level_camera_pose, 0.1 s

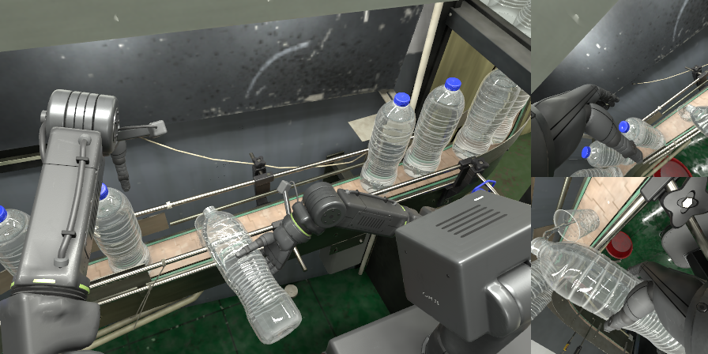R -48 796 441, -89 0 -45, -1 100 1, 75, tips 6 2 105, 20 90 104, 4 88 105, -10 89 102, -24 89 85. L -229 530 467, 0 100 0, 37 0 -93, 81, tips 13 10 103, 18 -89 104, 3 -90 105, -11 -90 102, -24 -88 86. Camera 1842, 0 77 64, 100 0 0
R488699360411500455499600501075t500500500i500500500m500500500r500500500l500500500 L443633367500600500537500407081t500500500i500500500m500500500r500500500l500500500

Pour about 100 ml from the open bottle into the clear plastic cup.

R488699360411500455500600500060t508537497i497476504m499482499r499493502 L443632367500600500537500407081
